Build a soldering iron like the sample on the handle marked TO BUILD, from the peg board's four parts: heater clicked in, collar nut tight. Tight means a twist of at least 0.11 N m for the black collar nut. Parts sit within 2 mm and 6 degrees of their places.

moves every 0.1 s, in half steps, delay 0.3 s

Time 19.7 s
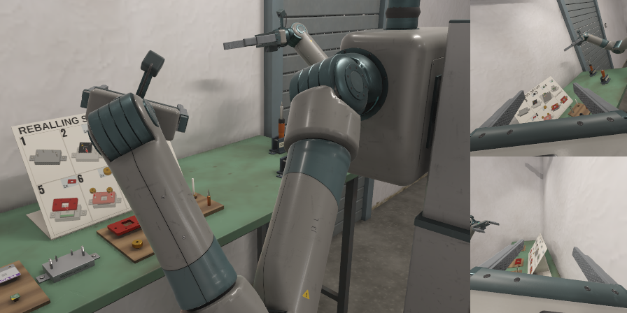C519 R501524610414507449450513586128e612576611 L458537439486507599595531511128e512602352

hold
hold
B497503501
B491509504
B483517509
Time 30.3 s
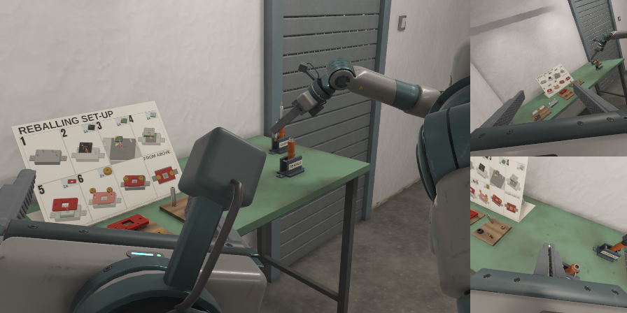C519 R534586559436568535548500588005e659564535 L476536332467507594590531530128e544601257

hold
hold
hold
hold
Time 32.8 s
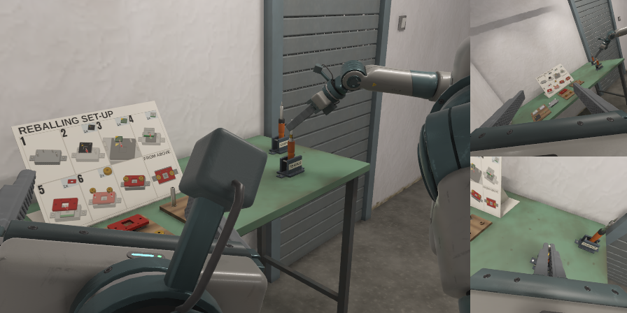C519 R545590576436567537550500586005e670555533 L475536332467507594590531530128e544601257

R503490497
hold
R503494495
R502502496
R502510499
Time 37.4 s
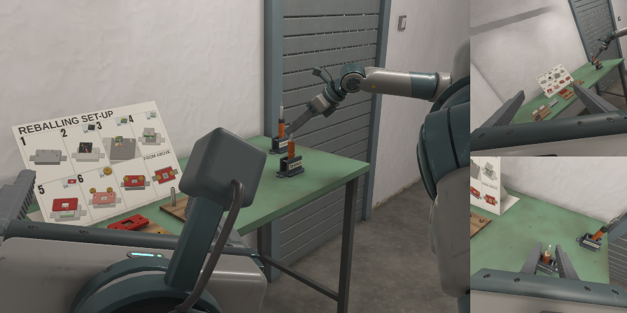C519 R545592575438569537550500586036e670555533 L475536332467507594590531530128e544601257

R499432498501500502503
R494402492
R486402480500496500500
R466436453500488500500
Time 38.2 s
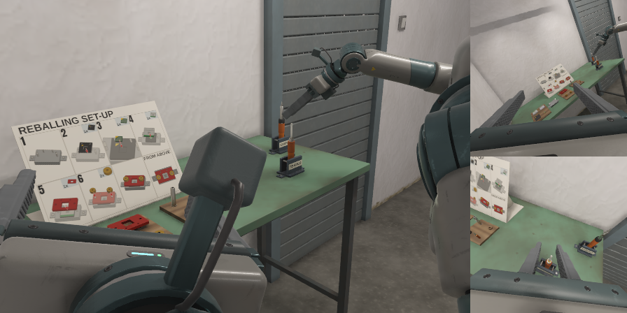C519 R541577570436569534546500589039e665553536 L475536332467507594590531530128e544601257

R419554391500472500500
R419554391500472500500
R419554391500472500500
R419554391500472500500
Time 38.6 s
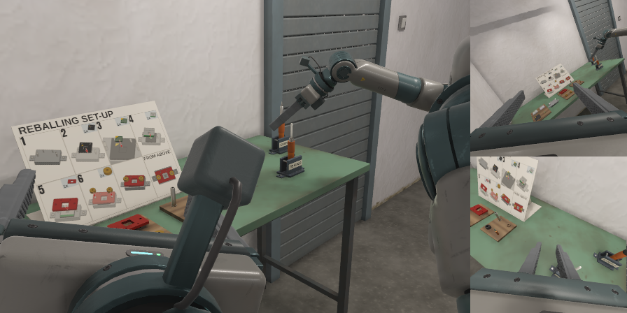C519 R527585553431569524532499595039e654566536 L475536332467507594590531530128e544601257

R419556391498472501500
R421556391500472500500
R421556391499472498500
R424554394500472500500
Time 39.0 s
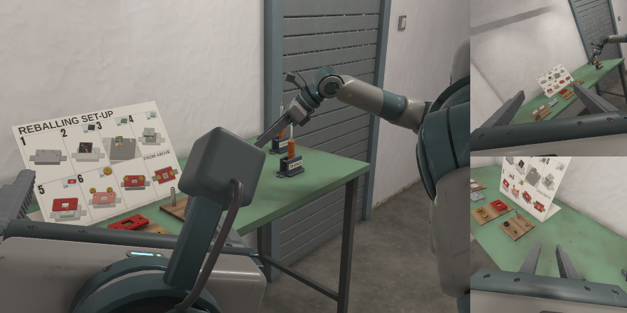C519 R514594536429569513518499598039e641578534 L475536332467507594590531530128e544601257

R425550399500472500500
R436544413498476501500
R449534428500482500500
R468522454500488500500
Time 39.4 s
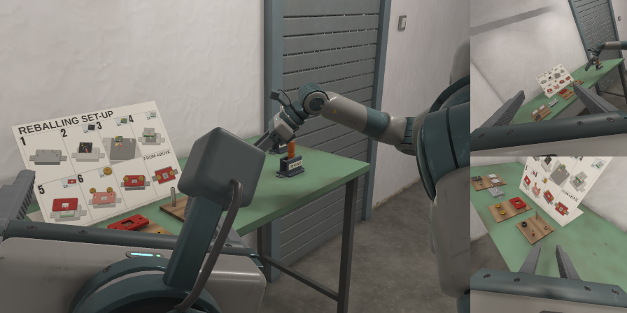C519 R501603519428569502502499600039e628588531 L475536332467507594590531530128e544601257

R483512473
hold
R498502494498498501500
R500500497
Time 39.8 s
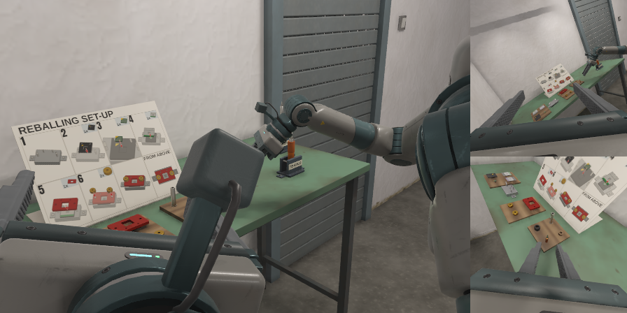C519 R494608510428569496494499600039e620592528 L475536332467507594591531530128e545601257

hold
hold
R480518498
R456540497
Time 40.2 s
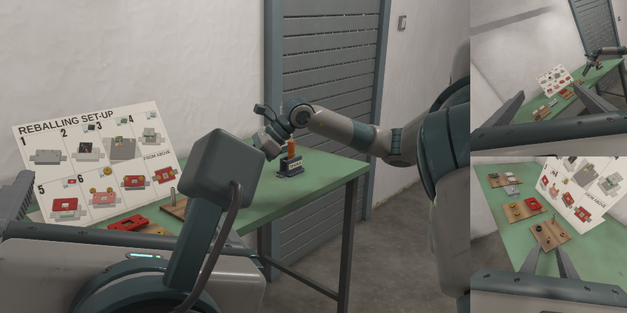C519 R494608509428569495493500600039e620593527 L475536332467507594590531530128e545601257

R437558495
R429564496
R439556495
R452544495
R470526498
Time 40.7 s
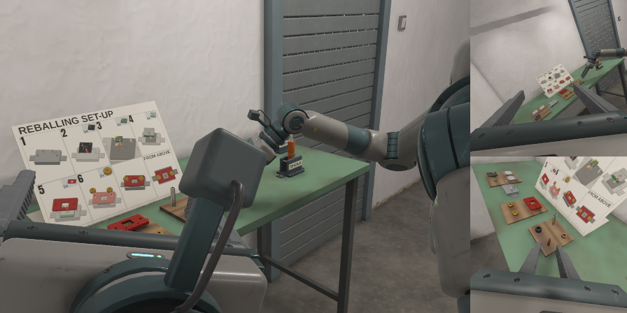C519 R487615509428569495493500600039e613597524 L475536332467507594590531530128e544601257

R484514500
hold
hold
hold
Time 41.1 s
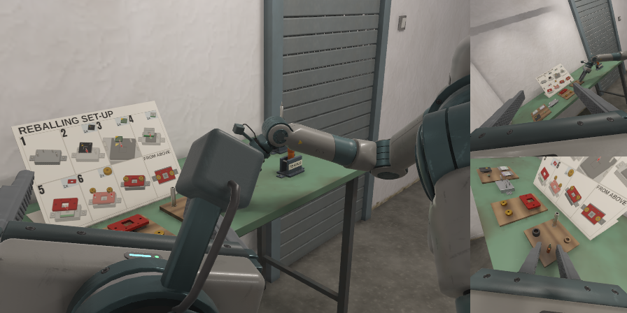C519 R479622508428569495493500600039e608600521 L475536332467507594591531530128e545601257

R503498500500500500461
hold
hold
hold
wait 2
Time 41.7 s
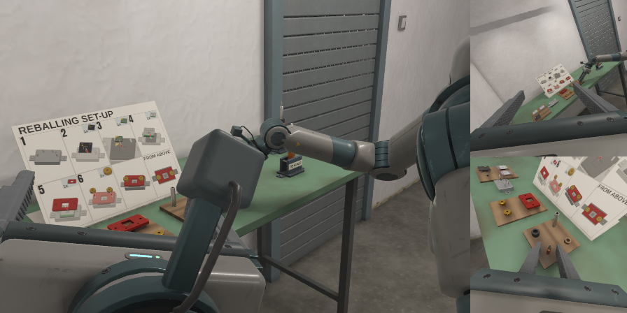C519 R479622508428569495493500600039e608600521 L475536332467507594591531530128e545601257

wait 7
R501498502
hold
hold
R503480500
R503460500
R501434502500504500500
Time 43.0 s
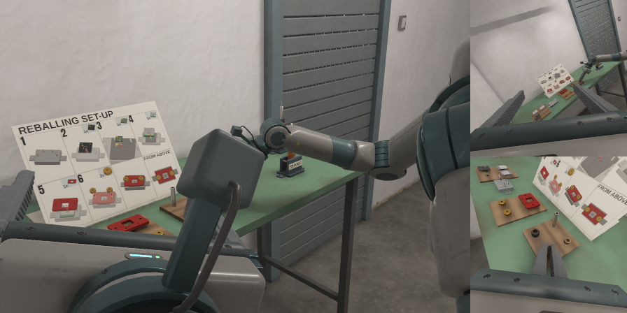C519 R479622509428569495493500600008e608600521 L475536332467507594590531530128e545601257

R504416505500508500500
R513396513500516500500
R527384527500520500500
R548388549500524500500
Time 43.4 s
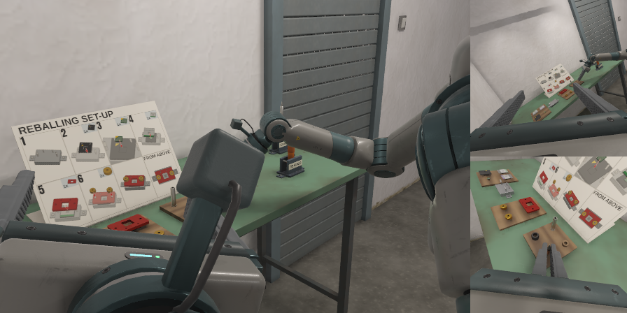C519 R479614509428569496494500600008e606597523 L475536332467507594590531530128e545601257

R569404568500524500500
R585426585500524500500
R596444595500522500500
R599456599500522500500
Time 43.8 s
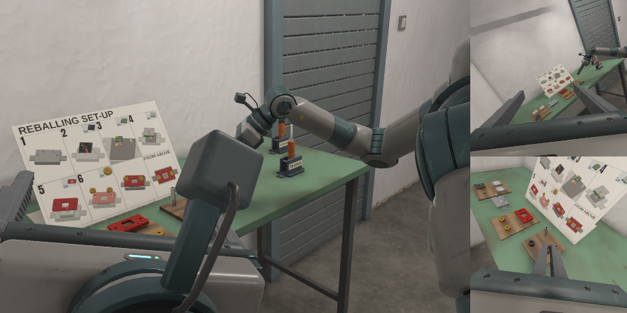C519 R484597515428569505507500600008e606591527 L475536332467507594591531530128e545601257

R602460600500522500500
R602460600500522500500
R602460600500522500500
R602460600499522498500
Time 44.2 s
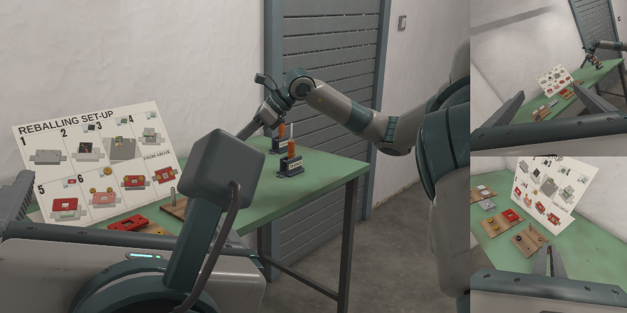C519 R500589530429569514519500598008e621584533 L475536332467507594591531530128e545601257

R602460600502522499500
R602460600502522499500
R602462600502522499500
R604466601500522500500
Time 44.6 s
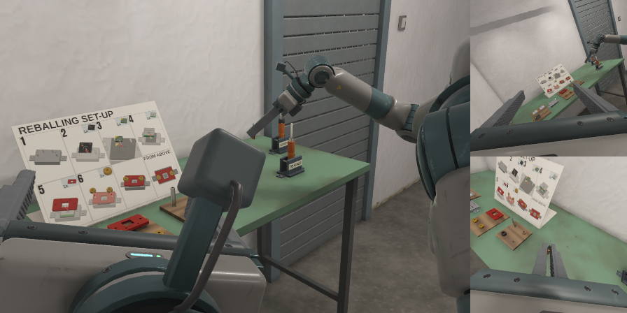C519 R516583547431569522531500595008e637576536 L475536332467507594591531530128e544601257

R604472601500522500500
R600480597500522500500
R591488586502520499500
R568506564502516499500e566446490
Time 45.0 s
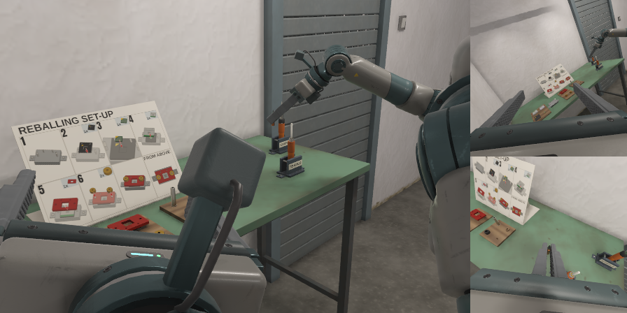C519 R532578563434569530542500591008e654565537 L475536332467507594591531530128e544601257

R544522539e544468490
R524524519
hold
R504504502
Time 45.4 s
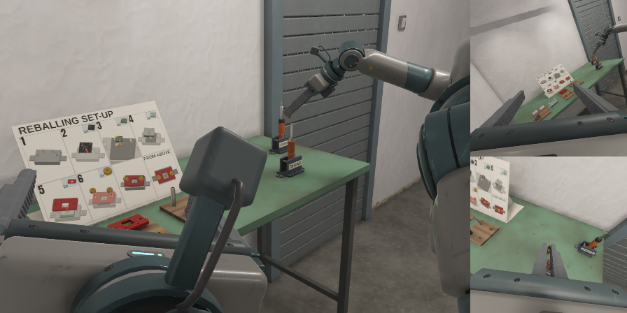C519 R544578575438569536550500587008e666556535 L476536332467507594590531530128e544601257

hold
hold
hold
hold
R500498497
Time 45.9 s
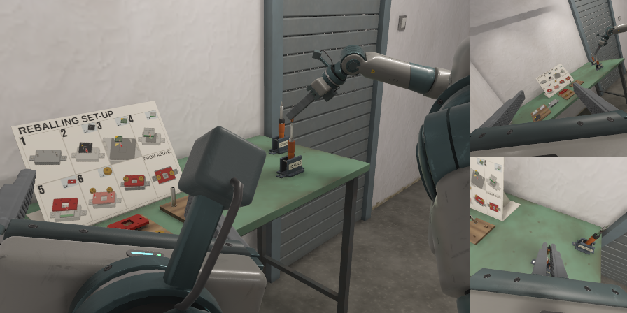C519 R545580576438569537551500586008e667555535 L475536332467507594590531530128e544601257

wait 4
R502502499
R502504499
R502508499
R502510499
R502512499
R502514499
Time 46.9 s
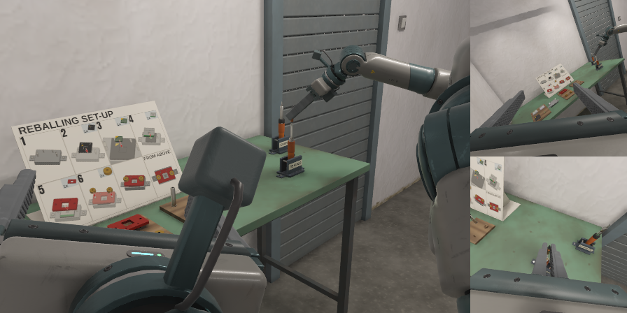C519 R545581576438570537551500586008e667556534 L475536332467507594590531530128e544601257

R502514499
R502514496
R502514496
R502514496
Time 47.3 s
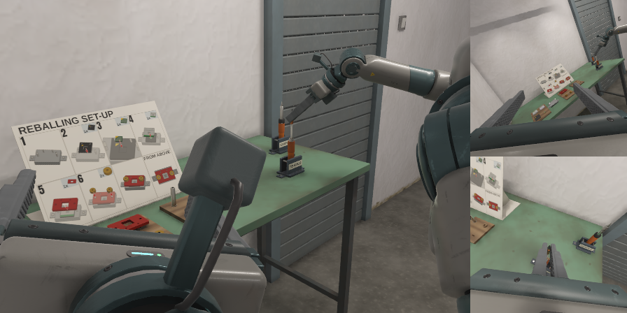C519 R545583576438569537551499586008e667557534 L475536332467507594590531530128e544601257

R503514497
R503514497
R503514497
R502514499
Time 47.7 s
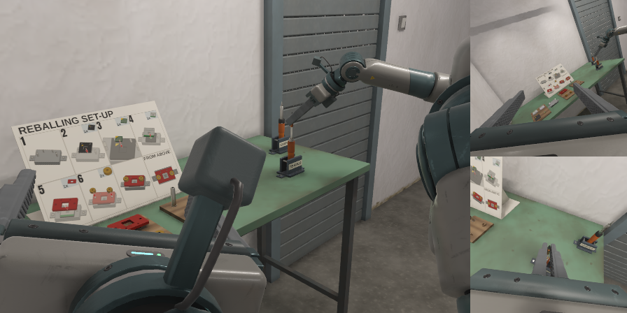C519 R545585576438569537551499586008e668558534 L475536332467507594590531530128e544601257

R500514497
R502510496
hold
hold
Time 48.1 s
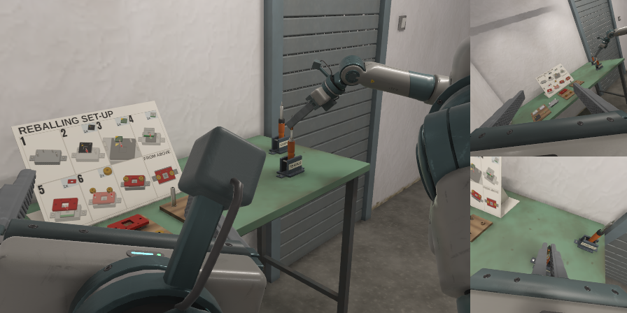C519 R545588576438569537551499586008e668559533 L475536332467507594590531530128e544601257

R502498499
hold
hold
hold
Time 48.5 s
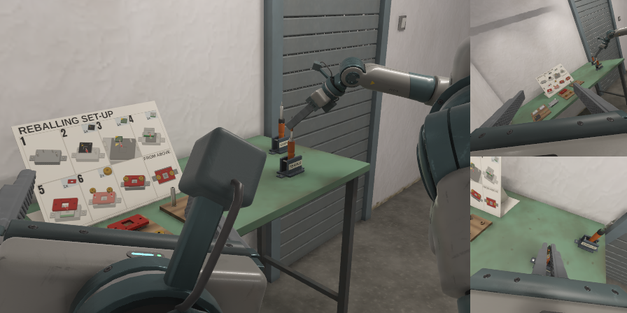C519 R545588576438569537551499586008e668560533 L475536332467507594590531530128e544601257

hold
hold
R500498497500500500530
hold
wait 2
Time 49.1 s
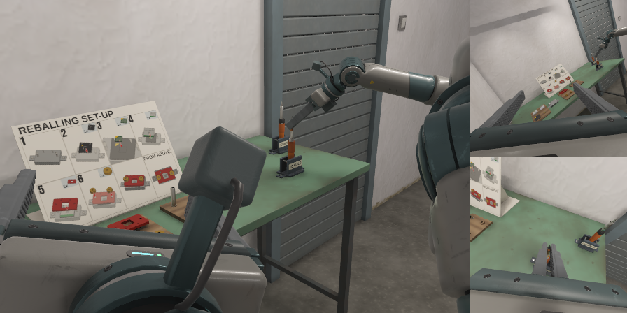C519 R545588576438569537551499586020e668560533 L475536332467507594590531530128e544601257

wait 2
R502466499
R500434497498500501503
R492406491500498500500
R479406478500494500500
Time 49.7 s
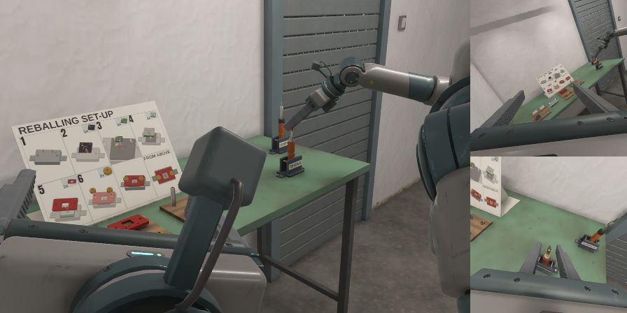C519 R545588575438570537551500586038e667559533 L475536332467507594590531530128e544601257

R449440454500486500500
R420484431501480502500
R399522415500474503500
R391540408500474503500
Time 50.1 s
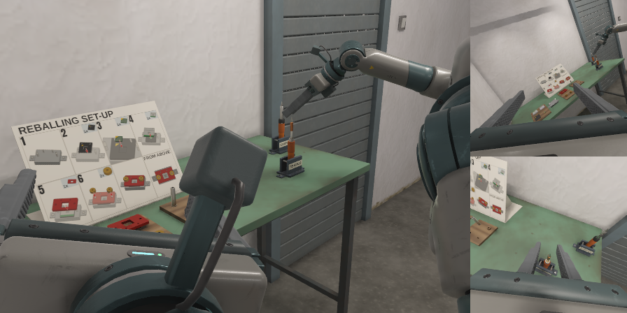C519 R542574573437569535548500588041e663556536 L475536332467507594590531530128e544601257

R392548405500472503500
R390550404501472502500
R390550404501472502500
R390550404501472502500
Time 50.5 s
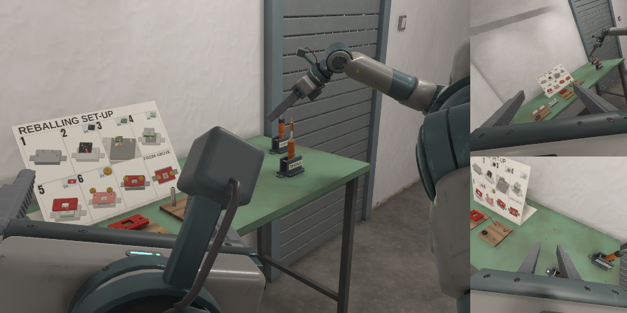C519 R525579559432569526536500593041e648568538 L475536332467507594590531530128e544601257

R390550404500472503500
R392550402500472503500
R393552404500472503500
R393550404501472502500
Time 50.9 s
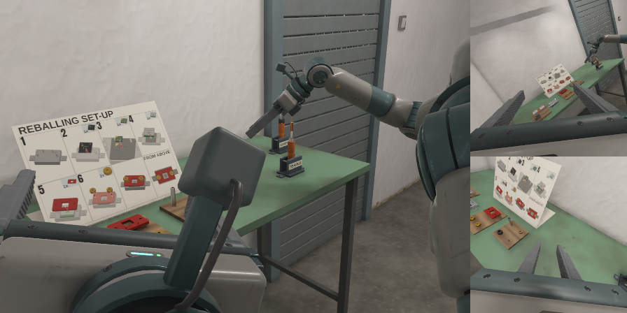C519 R507587544429569515521500598041e632578536 L475536332467507594590531530128e544601257

R393552404501472502500
R393550407501472502500
R397550409500474503500
R405544415500476503500
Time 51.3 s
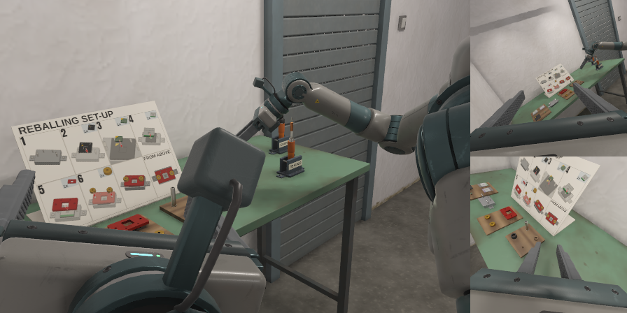C519 R490596529427568504505500600041e616586531 L475536332467507594590531530128e544601257

R422536427498480501500
R440528446500484500500
R464516465
hold
